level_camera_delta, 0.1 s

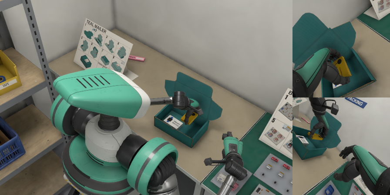R 353 1105 825, 8 85 52, 14 -52 84, 59, tips 15 10 124, 24 84 125, 7 84 125, -10 40 66, -22 39 60. L 229 1140 1032, 1 100 1, -64 1 -77, 73, tips 16 -4 124, 20 -93 125, 4 -93 125, -13 -93 122, -27 -89 109. Base. Camera 1269, 0 70 72, 100 0 0

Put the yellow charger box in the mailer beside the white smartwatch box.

R500500500500500500501t500500500i500500500m500500500r500500499l500500500 L500512502500500500485t498483499i500508500m501505500r501502500l500500500 B500500500
